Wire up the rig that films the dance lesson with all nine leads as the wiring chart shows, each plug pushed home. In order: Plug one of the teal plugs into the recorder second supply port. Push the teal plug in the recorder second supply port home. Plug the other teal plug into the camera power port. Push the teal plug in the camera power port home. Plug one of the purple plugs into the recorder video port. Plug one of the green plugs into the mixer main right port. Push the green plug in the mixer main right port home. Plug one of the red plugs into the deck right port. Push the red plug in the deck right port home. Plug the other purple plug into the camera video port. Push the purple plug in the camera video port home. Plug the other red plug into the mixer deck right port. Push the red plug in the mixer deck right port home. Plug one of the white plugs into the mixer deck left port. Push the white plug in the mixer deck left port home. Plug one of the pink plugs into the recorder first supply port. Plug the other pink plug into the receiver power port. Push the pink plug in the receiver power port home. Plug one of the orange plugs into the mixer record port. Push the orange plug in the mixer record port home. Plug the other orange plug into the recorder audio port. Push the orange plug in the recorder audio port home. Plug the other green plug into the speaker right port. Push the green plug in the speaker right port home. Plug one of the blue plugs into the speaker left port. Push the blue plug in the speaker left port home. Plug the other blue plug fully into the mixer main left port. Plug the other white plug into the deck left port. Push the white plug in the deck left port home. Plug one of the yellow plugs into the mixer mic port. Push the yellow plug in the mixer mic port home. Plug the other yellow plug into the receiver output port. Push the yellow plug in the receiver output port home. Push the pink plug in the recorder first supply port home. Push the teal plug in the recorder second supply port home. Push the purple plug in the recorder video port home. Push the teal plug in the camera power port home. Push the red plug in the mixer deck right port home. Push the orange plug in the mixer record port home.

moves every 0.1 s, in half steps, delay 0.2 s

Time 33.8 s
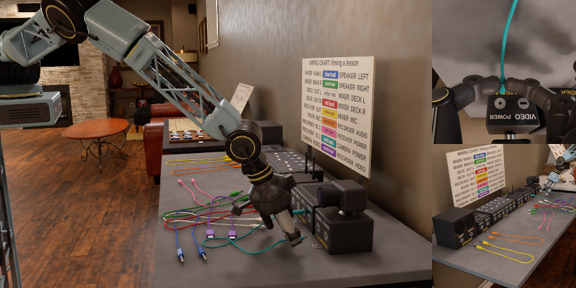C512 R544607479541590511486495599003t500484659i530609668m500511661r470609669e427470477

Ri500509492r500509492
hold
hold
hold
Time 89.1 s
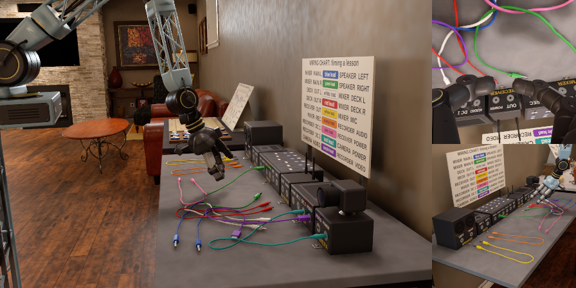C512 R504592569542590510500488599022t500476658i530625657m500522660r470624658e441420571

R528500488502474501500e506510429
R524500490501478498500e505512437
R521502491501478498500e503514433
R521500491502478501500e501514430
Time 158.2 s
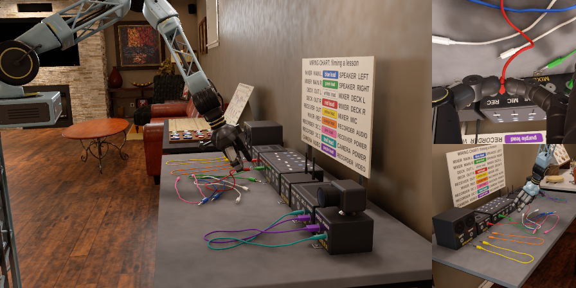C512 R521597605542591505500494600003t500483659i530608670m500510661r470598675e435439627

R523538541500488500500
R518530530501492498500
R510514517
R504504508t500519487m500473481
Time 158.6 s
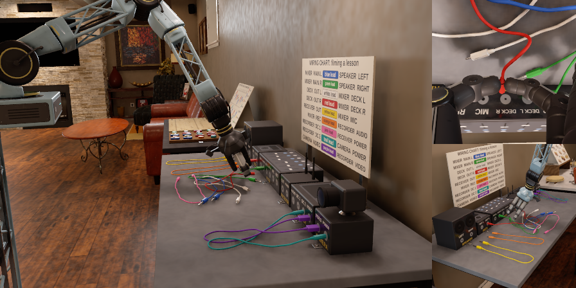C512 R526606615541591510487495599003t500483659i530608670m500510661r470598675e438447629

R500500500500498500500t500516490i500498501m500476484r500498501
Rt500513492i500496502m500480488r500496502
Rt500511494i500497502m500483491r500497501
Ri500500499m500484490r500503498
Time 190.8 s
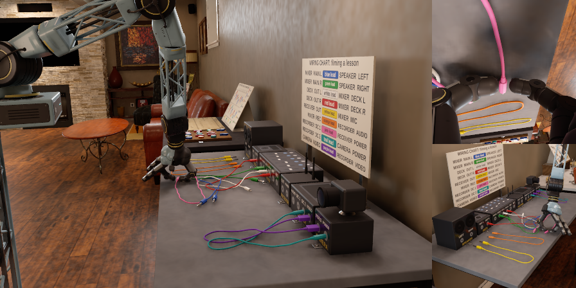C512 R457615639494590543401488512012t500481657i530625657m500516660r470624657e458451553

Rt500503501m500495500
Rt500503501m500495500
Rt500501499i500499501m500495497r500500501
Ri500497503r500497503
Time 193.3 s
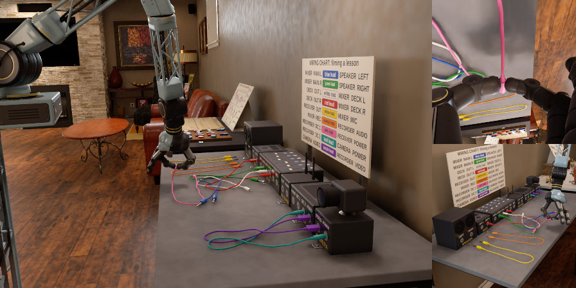C512 R458599624494590544401488512004t500484658i530595676m500511661r470597676e446427560

R504496415r500499500e487486469
R504496417e487486469
R504494417e488488472
R504496415e488488472
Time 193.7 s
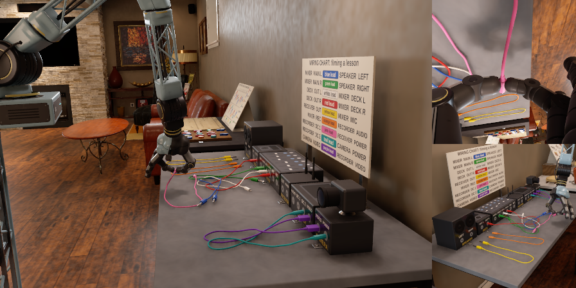C512 R459598606494590544401488512004t500483658i530595676m500511661r470594676e443424552

R505494416e488490472
R507494417497502500500e487492469
R507494417497504500500e486492468
R505494416500506500500e487494466
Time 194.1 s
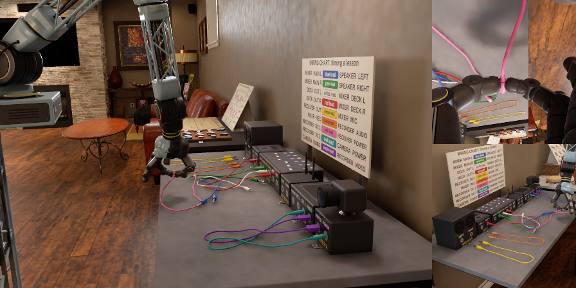C512 R460597588494590544401488512004t500483658i530594676m500511661r470594676e441422545

R504494417500506500500e487494466
R505494416500508500500
R507494417500510500500t500510494m500484490
R507494417498510499500m500485491
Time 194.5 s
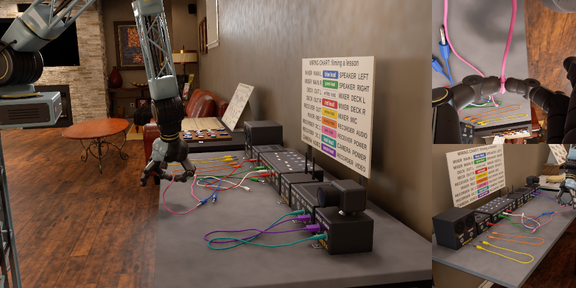C512 R461596570496590544402488516004t500483658i530594676m500511661r470594676e438420537

R507494417498510499500
R506494419500510500500
R505494416500510500500
R507494417500510500500
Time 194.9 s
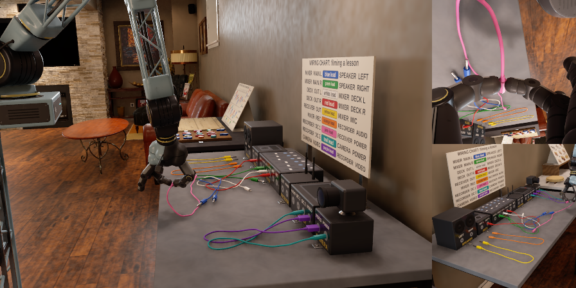C512 R463594553500590544404489524004t500484658i530594676m500511661r470594676e435420530

R507492417498510499500e485502465
R507492417498510499500e485502465
R507492417500510500500e489504468
R509494418500510500500e490506469
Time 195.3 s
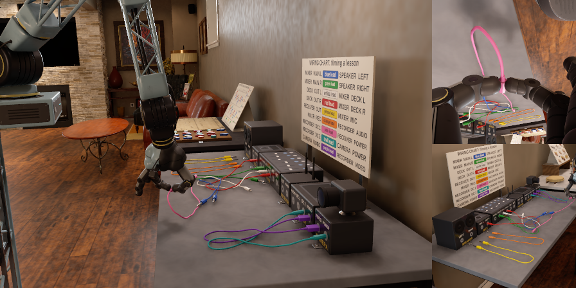C512 R464593535504590543405489531004t500484658i530594676m500511661r470594676e432420523

R509494418498512499500
R510492416498512499500
R506492436500510500500
R505498469
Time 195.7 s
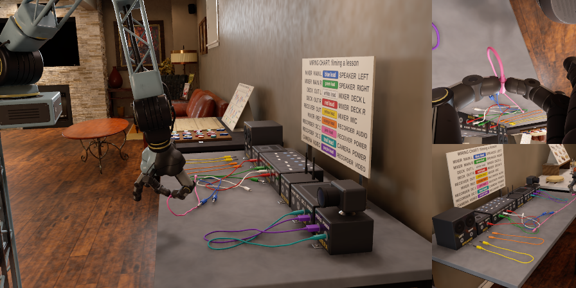C512 R466591517507590543408489538004t500484658i530594676m500511661r470594676e430422517

hold
hold
hold
hold
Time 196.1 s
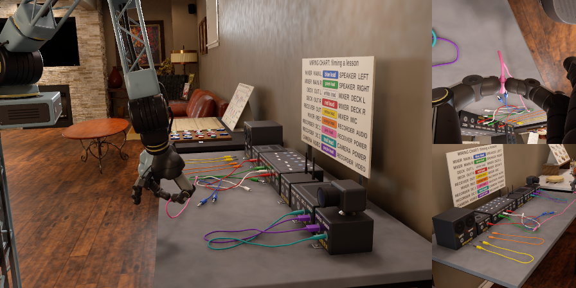C512 R467591511509590543410489541004t500484658i530594676m500511661r470594676e430422515

R504496466498506499500
R508492433498510499500
R511490415500514500500m500484490
R513490416500514500500m500485491e490512466
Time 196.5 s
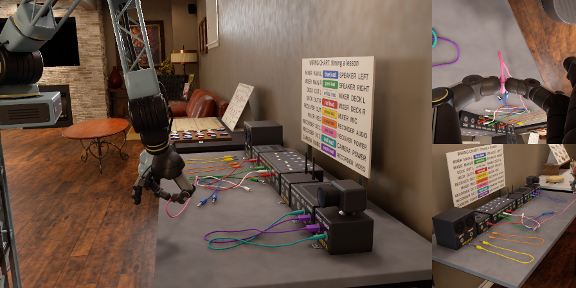C512 R468590507510590542411490544004t500484658i530594676m500511661r470594676e429423513

R513490419498514499500
R514490422498514499500
R520492443500520497500
R529494476500524497500
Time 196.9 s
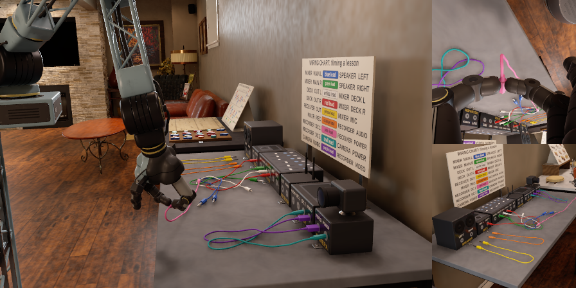C512 R471588489514590540415490552004t500484658i530594676m500511661r470594676e428426507

R527498524498522499500m500484490
R522500562498516499500t500512493m500481488
R520502583498514499500t500514491m500478485
R517502583498512499500t500516490m500476483
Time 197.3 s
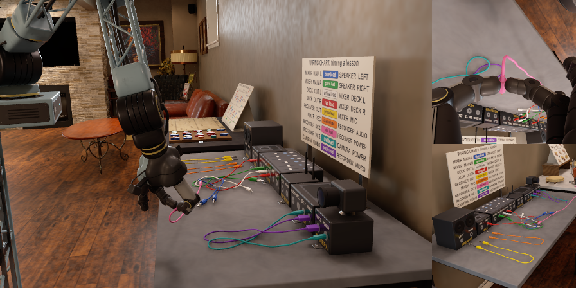C512 R476587488521590538424490565004t500484658i530594676m500511661r470594676e428424509

R517504583498512499500t500518488m500473480e500482527
R517504583500512500500m500474481e498484523
R517502583500512500500m500473480
R520504583500512500500t500519487m500471478
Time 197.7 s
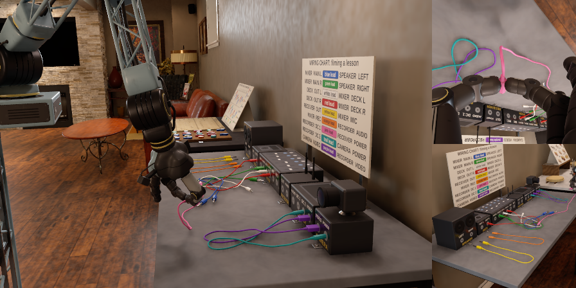C512 R480588505525590535431492571004t500484658i530594676m500511661r470594676e428420515

R530508580498514499500
R544512570500518497500
R568518550500522497500
R588522528498526499500
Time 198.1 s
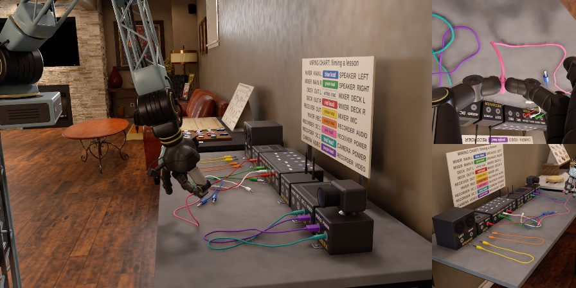C512 R486590522528591531438492578004t500484658i530594676m500511661r470594676e430419521

R601518517498528499500e539532528
R603510514498528499500e535530530
R602506511498528499500
R601508512500528497500
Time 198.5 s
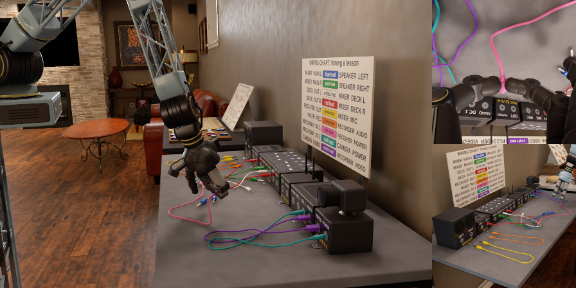C512 R504594528534591525454493589004t500484658i530594676m500511661r470594676e438426528

R594518512497526498500
R584528510497524498500
R571538506497520498500
R560544505500516497500
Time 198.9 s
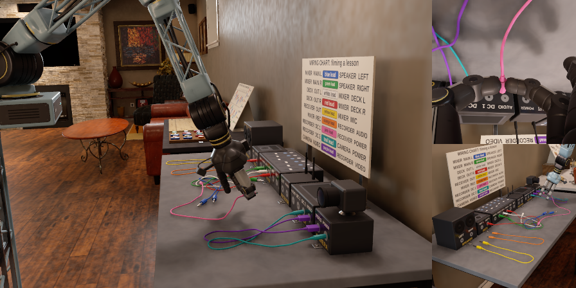C512 R524597530538591517472494596004t500484658i530594676m500511661r470594676e447434538

R547540503500514497500
R536530501498510499500
R520516499498506499500
Rt500518487m500473480
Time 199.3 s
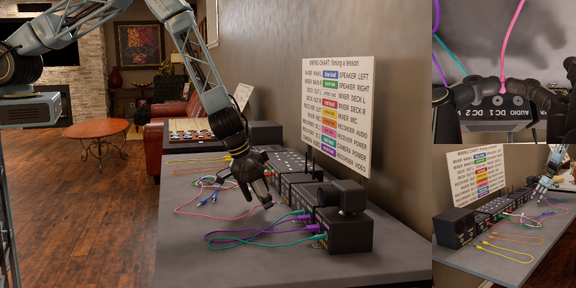C512 R536605532540591512483494598004t500484658i530594676m500511661r470594676e453443543

Rt500515490i500497501m500477485r500497501
Rt500512492i500494502m500482489r500494502
R502500501t500510494i500502499m500485492r500502499
Ri500516492r500515492
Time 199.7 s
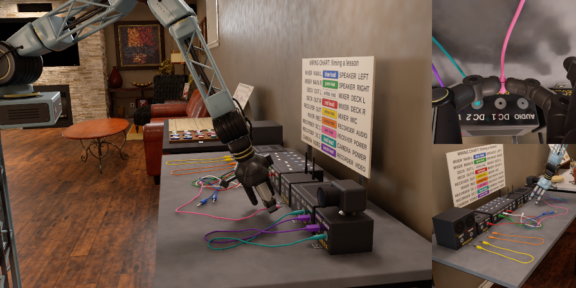C512 R537607531541591511485494599004t500484658i530593677m500511661r470593677e454444542

Ri500518491r500518491
Ri500518490r500518490
Ri500517488m500485491r500517489
Ri500516488r500515489
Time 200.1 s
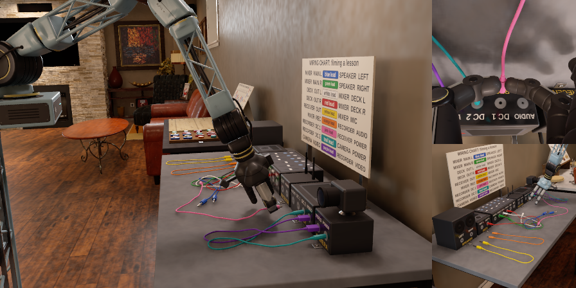C512 R538607532541591511485494599004t500484658i530606670m500511661r470605670e454444542

Ri500513489r500512491
Rr500509493
hold
hold
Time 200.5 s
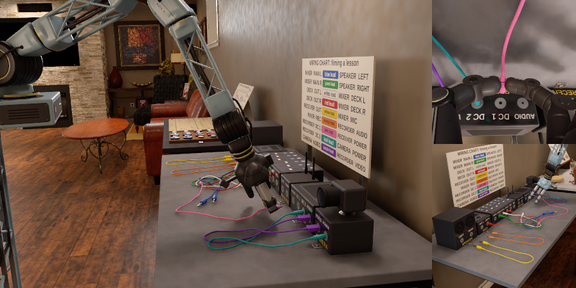C512 R538607532541591511485494599004t500484658i530624658m500511661r470623658e454444542

R523500502499498502500
R547500503499496504500
R555502509498494506500
R546500508e519532545
